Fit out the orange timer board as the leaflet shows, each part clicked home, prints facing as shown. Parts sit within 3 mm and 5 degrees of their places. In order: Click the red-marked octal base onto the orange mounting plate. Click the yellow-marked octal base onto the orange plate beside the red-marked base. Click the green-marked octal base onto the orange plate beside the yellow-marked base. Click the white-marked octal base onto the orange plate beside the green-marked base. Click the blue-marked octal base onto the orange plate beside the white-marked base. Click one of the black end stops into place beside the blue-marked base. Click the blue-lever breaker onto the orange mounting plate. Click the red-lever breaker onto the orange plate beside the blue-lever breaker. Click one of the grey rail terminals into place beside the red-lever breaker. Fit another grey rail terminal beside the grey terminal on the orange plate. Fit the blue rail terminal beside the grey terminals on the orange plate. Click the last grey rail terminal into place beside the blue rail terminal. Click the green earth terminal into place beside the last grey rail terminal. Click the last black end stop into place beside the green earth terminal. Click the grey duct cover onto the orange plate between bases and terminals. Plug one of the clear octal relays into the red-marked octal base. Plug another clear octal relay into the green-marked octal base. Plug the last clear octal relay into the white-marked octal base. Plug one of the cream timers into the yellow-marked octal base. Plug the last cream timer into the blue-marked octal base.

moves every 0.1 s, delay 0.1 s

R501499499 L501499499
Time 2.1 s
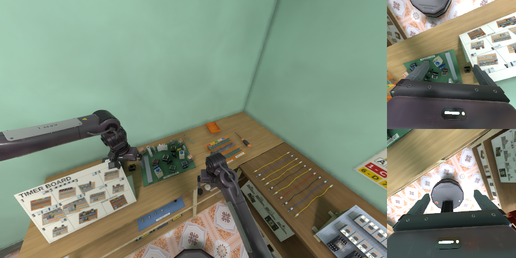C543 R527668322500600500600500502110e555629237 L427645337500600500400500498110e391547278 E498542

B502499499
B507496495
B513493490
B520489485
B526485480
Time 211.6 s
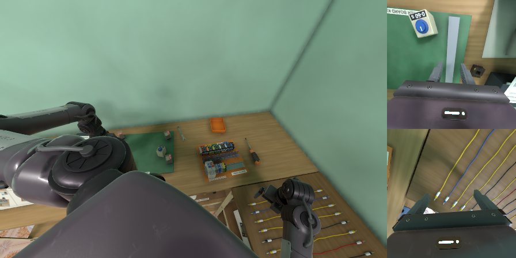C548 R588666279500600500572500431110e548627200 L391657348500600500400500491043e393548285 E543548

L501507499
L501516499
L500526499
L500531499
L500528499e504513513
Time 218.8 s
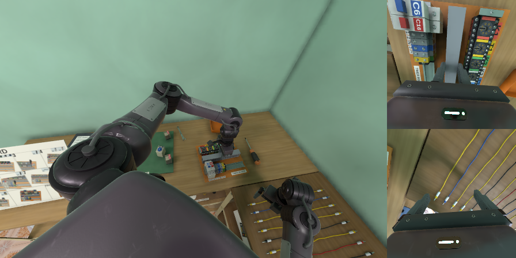C548 R587666279500600500572500431110e547627199 L545668346500600500480500598029e479565342 E543548

L500500496
L500500496
L500500498
L500500499
L499500500
L499501501
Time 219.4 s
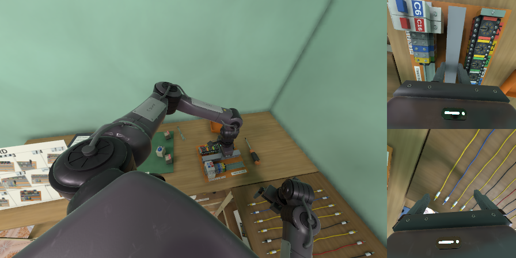C548 R587666279500600500572500431110e547627199 L545669346500600500480500598029e480565342 E543548

L499503500
L500505499500500500500
L500508499
L500512499
hold
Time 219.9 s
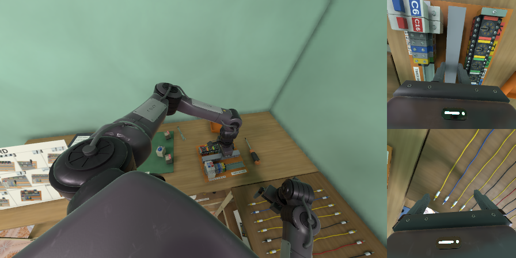C548 R587666279500600500572500431110e547627200 L546670347500600500480500598029e481567343 E543548

L500512499
hold
L500510499
L500504499
L500498499
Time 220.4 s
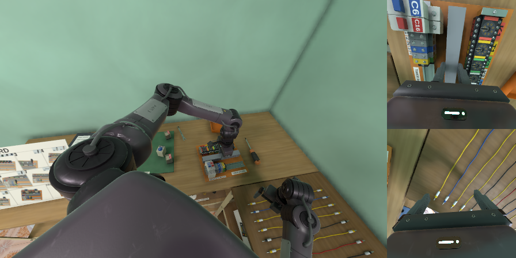C548 R587666279500600500572500431110e547627200 L546670347500600500480500598029e481566343 E543548

L500496499
hold
hold
hold
L501496499500500500519
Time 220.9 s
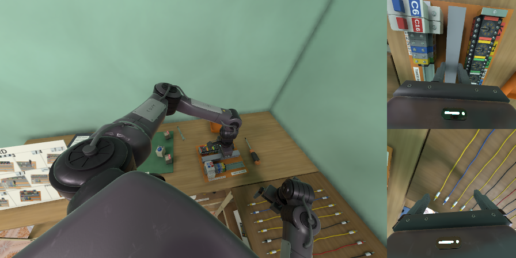C548 R587666279500600500572500431110e547627199 L545670345500600500480500598029e479566342 E543548

hold
hold
hold
hold
hold
L499498499
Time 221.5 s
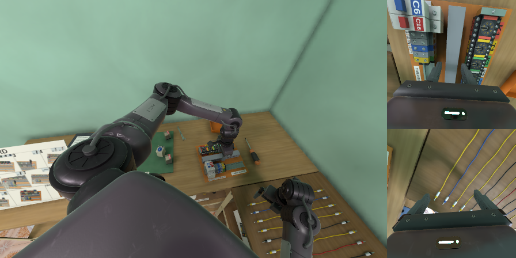C548 R587666279500600500572500431110e547627199 L545669346500600500480500598048e480566342 E543548

L499488499
L498476498e497486503
L493464498500504500500
L485460497500509500500
L470472496500517500500
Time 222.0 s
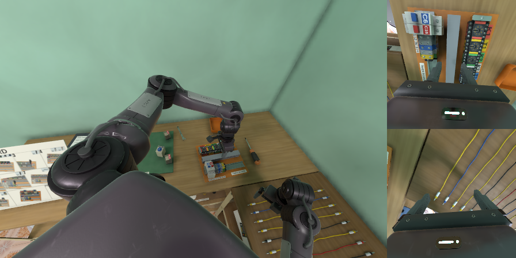C548 R586666279500600500572500431110e546627199 L541653345501600500490500599048e473558344 E543548

L456488495500524501500
L449497495500527501500
L449499494500528500500
L450500494500528500500
L450500494500528501500e456493490
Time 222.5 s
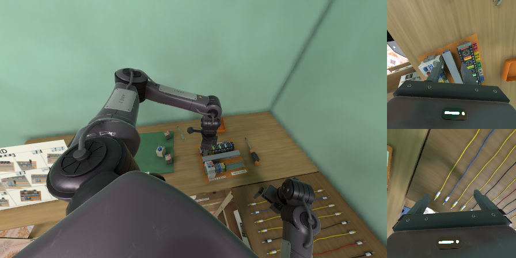C548 R587666279500600500572500431110e547627199 L514652343500600500541499591048e448554343 E543548

L450500494500528501500
L450499494500527500500
L449499494500527500500
L449499494500528501500
L450499494500528501500
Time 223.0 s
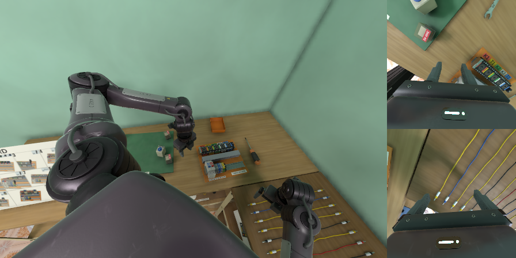C548 R587666279500600500572500431110e547627199 L489652341500600500578500563048e422553331 E543548

L452500494500527500500
L460501495500523500500
L470502496500517501500
L482503497500511501500
L491503499500506500500
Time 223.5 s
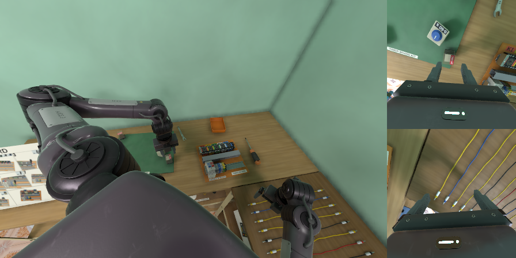C548 R587666279500600500572500431110e547627200 L469653340500600500596500529048e407554316 E543548

L497502499500503500500
L499501498
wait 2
L500499499
hold
L500501499
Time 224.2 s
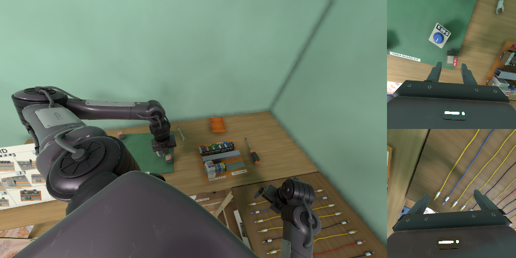C548 R587666279500600500572500431110e547627199 L469654340500600500596500527048e406554315 E543548

L500509499
L500518499
L500523499
L499523499
L500517499
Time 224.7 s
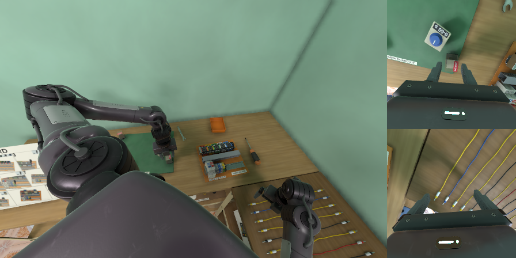C548 R587666279500600500572500431110e547627199 L468665340500600500596500527048e409554319 E543548

L500509499
L500503499
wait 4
L500499499500500500460
L500499499500500500460
L500499499500500500460
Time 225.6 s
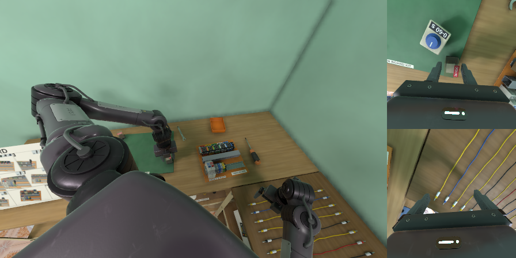C548 R587666279500600500572500431110e547627199 L469666340500600500596500527047e410554321 E543548

hold
L500499498500500500466
hold
hold
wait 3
L500486499
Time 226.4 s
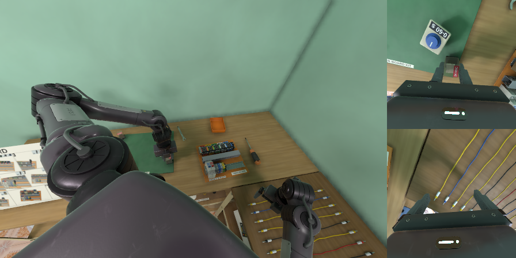C548 R587666279500600500572500431110e547627199 L469666340500600500596500527034e410554321 E543548

L500472499
L501458499
L504451500500502500500
L518459505500515501500
L534473510500529501500
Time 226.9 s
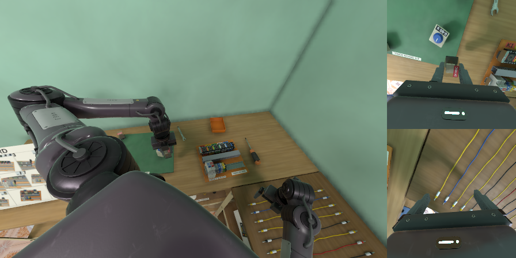C548 R587665279500600500572500431110e548627200 L472646341500600500598500518034e407554317 E543548

L545487515500536500500
L548496516500538500500e542495540
L549499515500538500500e545493537
L549498514501538499500e546494531
L548499514501538499500e547495525
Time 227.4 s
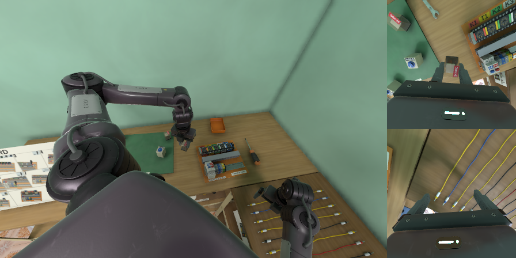C548 R587667279500600500572500431110e547627199 L500644350500600500582500443034e429552335 E543548

L547501514500538500500e550495522
L545510514500538500500
L540519513500537500500
L527524508501531499500
L513524503501523499500
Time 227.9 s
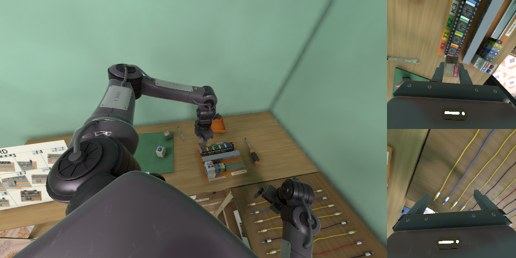C548 R587666279500600500572500431110e546627199 L519651356499600500535500406034e453552344 E543548

L503518500501515499500
L500511499500508499500
L500507499500503500500
L501504498
L500501498
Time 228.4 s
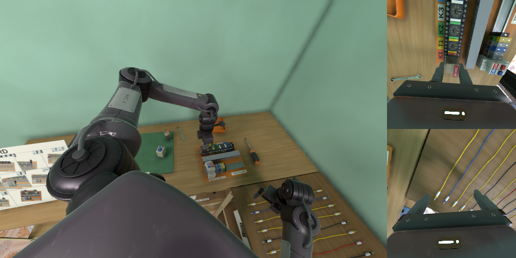C548 R587666279500600500572500431110e547627199 L521658357500600500520500402034e456554344 E543548

L499500499500500500500
hold
hold
hold
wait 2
L502502499
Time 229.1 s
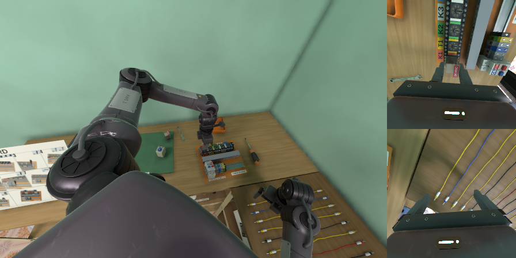C548 R587666279500600500572500431110e547627199 L521658357500600500520500402034e456555344 E543548

L502504499
L501504498
L500503498
L499501498
L498500498
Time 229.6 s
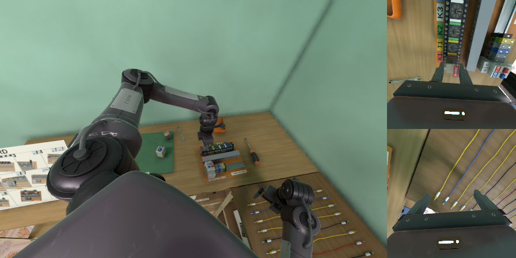C548 R587666279500600500572500431110e547627199 L521661357500600500520500402034e457556344 E543548

L497501498
L497501498
hold
L499501499
L501502499
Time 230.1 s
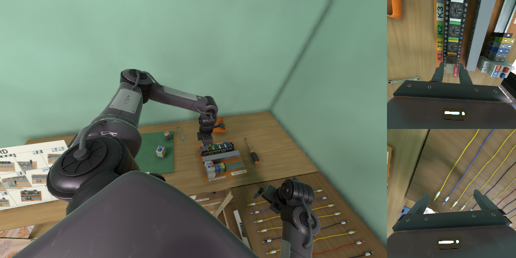C548 R587666279500600500572500431110e547627199 L521661357501600500520500402034e457556344 E543548

hold
L501504499
L500508499
L499513499
L499519499
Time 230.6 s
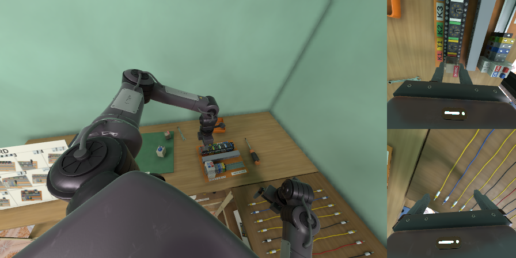C548 R587666279500600500572500431110e547627200 L522661358500600500520500402034e458556345 E543548

L499520499
hold
hold
L498518498
L498513498
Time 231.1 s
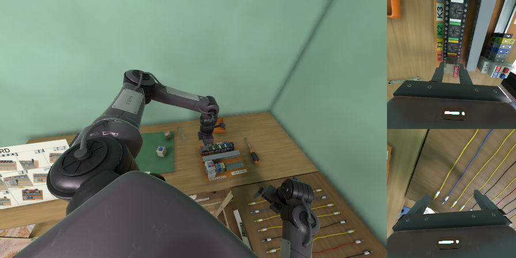C548 R587666280500600500572500431110e548627201 L522661359500600499520499402034e459556346 E543548

L498508498
L498507498
hold
hold
hold
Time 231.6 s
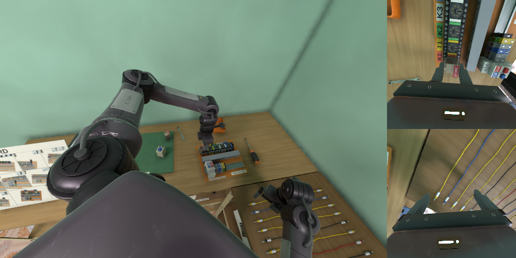C548 R587666279500600500572500431110e547627200 L521661358500600500520500402034e458556345 E543548

L499504498
L499500498
L499497498e503496501
L499494498
L500492498
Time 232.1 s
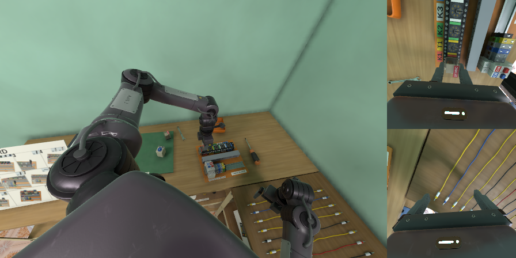C548 R587666279500600500572500431110e547627199 L521659357500600500520500402034e457554344 E543548

L500494499
L500497499
L500498499
hold
hold
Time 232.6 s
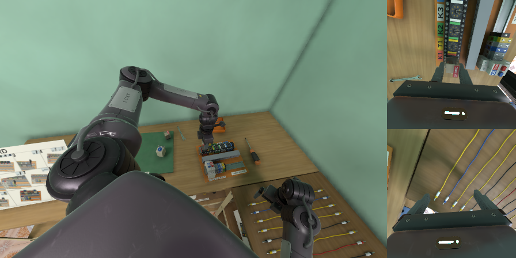C548 R587666279500600500572500431110e547627199 L521658357500600500520500402034e457554344 E543548

hold
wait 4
L501503499501500498500
L503506499501500496500
L502506499501500496500
L501503499
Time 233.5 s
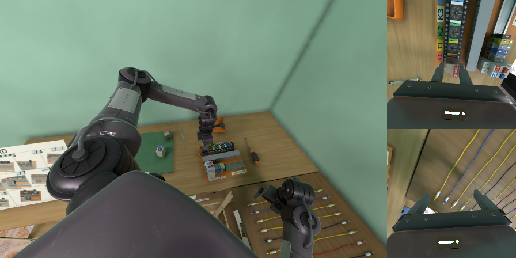C548 R587666279500600500572500431110e547627199 L522660357505600501520500402034e455555344 E543548

L499502498
L498502498
L497502498
L496502498
L495502497
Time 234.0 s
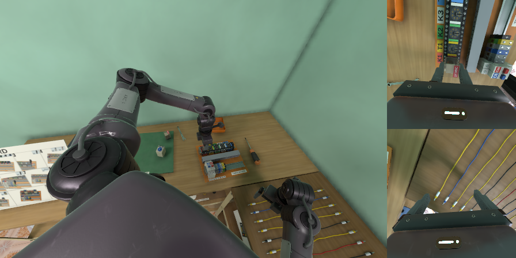C548 R587666279500600500572500431110e547627199 L521660357506600501520500402034e453555344 E543548

L494502497
L495502498
L496503498
L498502498
L499501498
